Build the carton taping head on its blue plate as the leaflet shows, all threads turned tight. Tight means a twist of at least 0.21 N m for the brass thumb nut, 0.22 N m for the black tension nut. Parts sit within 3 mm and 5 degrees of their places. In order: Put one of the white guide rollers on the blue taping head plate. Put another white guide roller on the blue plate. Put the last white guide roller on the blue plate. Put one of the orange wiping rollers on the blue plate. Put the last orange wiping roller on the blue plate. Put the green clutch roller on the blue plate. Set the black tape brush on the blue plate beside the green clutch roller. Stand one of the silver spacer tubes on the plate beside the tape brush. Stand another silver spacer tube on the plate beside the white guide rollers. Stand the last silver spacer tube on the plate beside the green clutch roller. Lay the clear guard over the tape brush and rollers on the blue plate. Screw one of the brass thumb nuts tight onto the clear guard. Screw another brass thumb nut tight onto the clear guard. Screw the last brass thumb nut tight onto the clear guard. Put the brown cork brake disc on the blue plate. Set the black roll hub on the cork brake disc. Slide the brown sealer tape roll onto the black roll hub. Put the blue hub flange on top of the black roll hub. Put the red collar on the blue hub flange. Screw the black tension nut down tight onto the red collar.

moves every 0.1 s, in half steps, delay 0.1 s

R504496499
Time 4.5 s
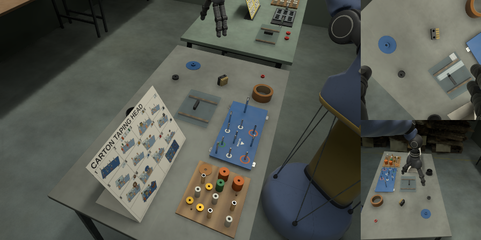C546 R539635547500600500542500409152t500408677i515590678m485590678e635522595

R502496498
R501498494 B500500498
R498498492500498500500 B501501496
R495496489 B501502495
R495496485500498500500 B501502493
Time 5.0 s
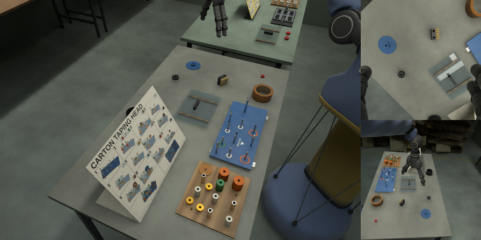C546 R539635547500600500542500409152t500408677i515590678m485590678e635522595

R494496483500496502500 B502502491
R490496482500496502500 B502503490
R487498478500494500500 B502504489
R486498474500494500500 B502504487
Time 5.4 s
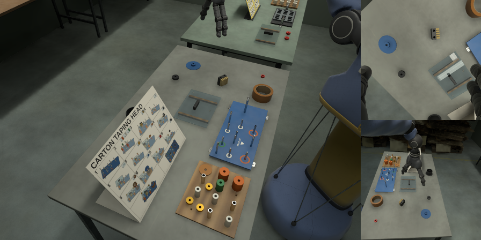C546 R538635546500600500542501409152t500408677i515590678m485590678e635521593

R485496470500494500500 B503504485
R485496468500494500500 B503504484
R483498467498494500500 B503505483
R480496465498492502500 B504505482
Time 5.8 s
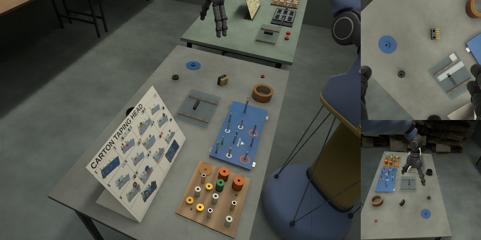C546 R538635546500600501543500410152t500408677i515590678m485590678e636520591

R480496463500492502500 B504505480
R479496462500492500500 B504506479
R479496460498492500500 B504506479
R476496458498492500500 B504506478
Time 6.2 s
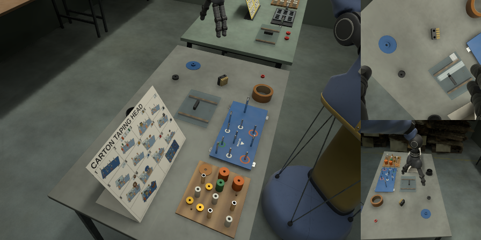C546 R539635546500600501543500410152t500408677i515590678m485590678e637518588

R475498458500490500500 B504507477
R474498457500490502500 B505507477
R475496452500490502500 B505506476
R474496455498490500500 B505506476
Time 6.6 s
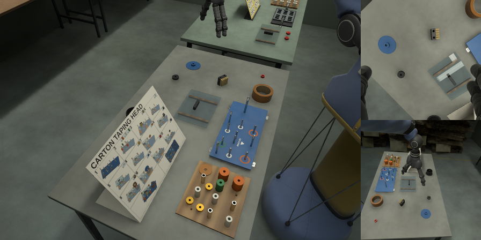C546 R538635546500600501543501410152t500408677i515590678m485590678e638516584

R474496457498490500500 B504507476
R474496455500490502500 B504507476
R475496452500490502500 B505507476
R476496454498490500500 B505507476
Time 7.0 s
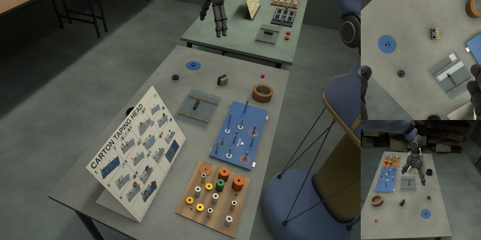C546 R538635546500600501543501410152t500408677i515590678m485590678e639514580

R474498457498492500500 B505507476
R474498457500492500500 B504506477
R476496458500490500500 B504506478
R478496458500490502500 B504506478
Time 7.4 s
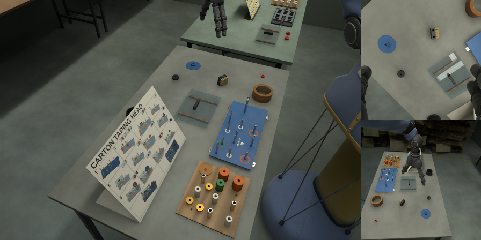C546 R538635546501600501543500410152t500408677i515590678m485590678e640512576

R479496460498492502500 B504506479
R479498462498492500500 B504506480
R478496464500492500500 B504506481
R480498465500494500500 B504505482
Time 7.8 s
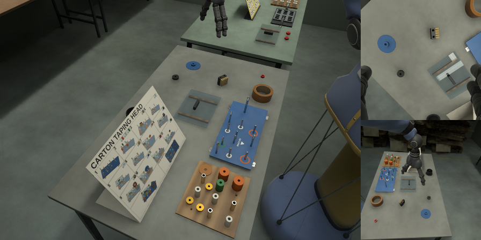C546 R538635546500600500543500410152t500408677i515590678m485590678e641511572

R483496467500494502500 B503504483
R485496470500494502500 B503504484
R488496472498494500500 B503504486
R486496474498494500500 B502504488
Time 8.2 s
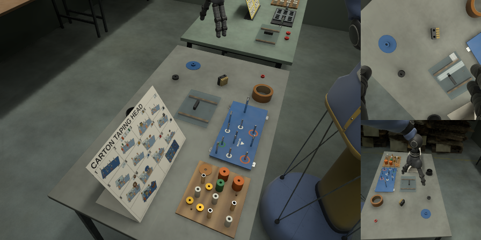C546 R538635546500600501543501410152t500408677i515590678m485590678e642510570

R487498478500496500500 B502503489
R492498481500496500500 B502503490
R493498485 B501502492
R495496487500498502500 B501502494
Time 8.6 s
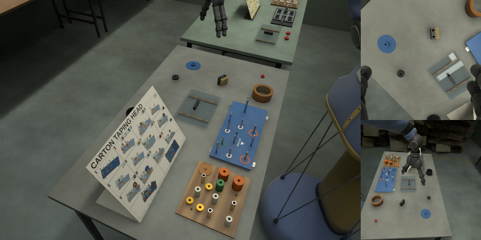C546 R538635546500600500543500410152t500408677i515590678m485590678e643510569

R498496490 B501501496
R500496492500498500500 B501501497
hold
R501496496
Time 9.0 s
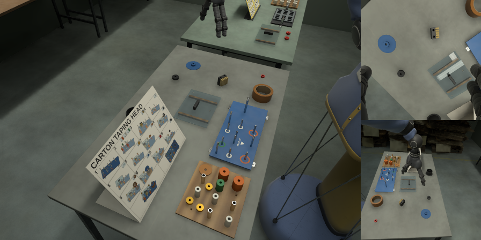C546 R538635546500600500543500410152t500408677i515590678m485590678e643510568

hold
hold
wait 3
R502496500
R504494501500502500500
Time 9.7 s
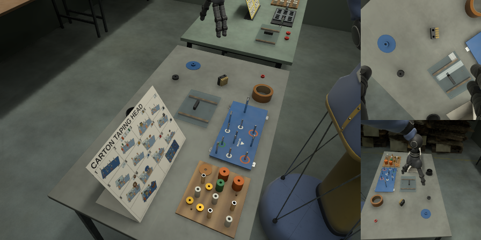C546 R538635546500600500543500410152t500408677i515590678m485590678e643510568

R505494503498502502500
R505494505498502502500
R506494507498504502500
R506492507
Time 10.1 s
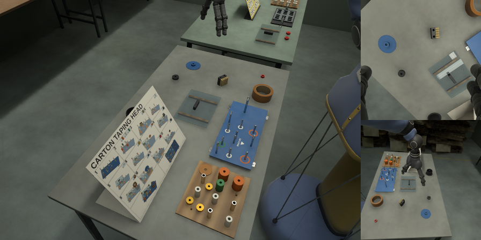C546 R539634547499600499541500409152t500408677i515590678m485590678e645510571

R506492509498504502500
R506490511498504502500
R509490512498506502500
R509490514497506503500
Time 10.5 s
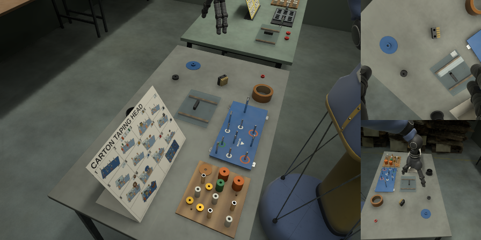C546 R540633550497600498538499408152t500408677i515590678m485590678e649511573

R509490514497506503500
R510490516497506505500
R510490516497506505500
R510490518497508505500
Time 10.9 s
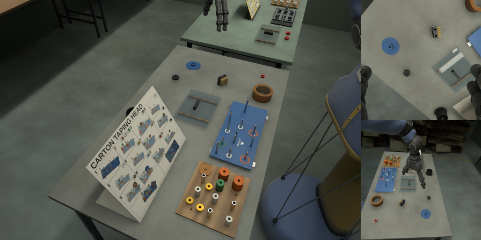C546 R541631554494600495534497406152t500408677i515590678m485590678e654513578

R510490518497508503500
R513490520495508503500e523512522
R513488520495510505500
R515490521495510505500
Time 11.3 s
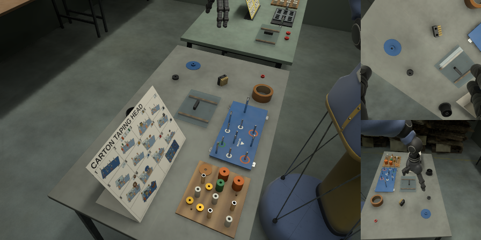C546 R543630559490599492527495404152t500408677i515590678m485590678e661516583

R513492522495508505500
R513492522493508506500
R515492521493510506500
R515494521493510506500
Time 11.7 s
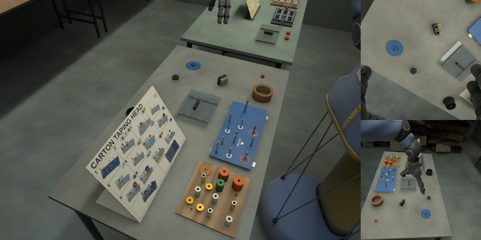C546 R546629564485598487521490403152t500408677i515590678m485590678e669520590

R514494519493510506500
R514496519493510506500
R516498519491512506500e533530530
R516498519491512504500e535532529
